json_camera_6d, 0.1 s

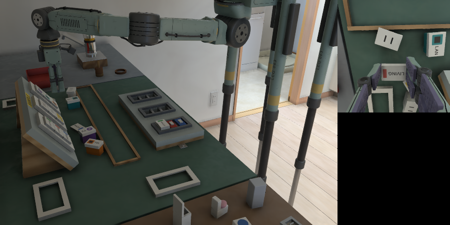R -419 -103 1209, -1 89 46, 40 42 -81, 43. Base. Camera 540, 0 -88 -47
{"arm": {"position": [-0.419, -0.103, 1.209], "rotation": [0.915, -0.180, 0.361, 0.404, 0.423, -0.811], "gripper": 0.043}, "base": [0.000, 0.000, 0.000]}

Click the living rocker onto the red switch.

{"arm": {"position": [-0.373, -0.104, 1.160], "rotation": [0.911, -0.194, 0.363, 0.412, 0.426, -0.806], "gripper": 0.031}, "base": [0.000, 0.000, 0.000]}
